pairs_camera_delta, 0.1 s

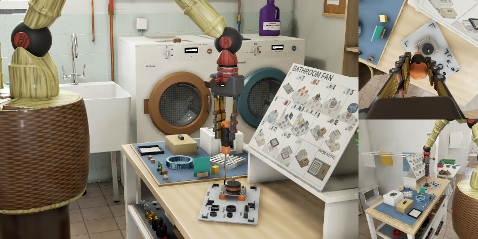R 144 40 1580, 0 97 24, 75 16 -64, 31. Base. Camera 616, 0 -97 -24

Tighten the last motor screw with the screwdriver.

position x=-1 y=-2 z=+2 rotation rx=-0.4 ry=-27.6 rz=-6.9 grip=-9
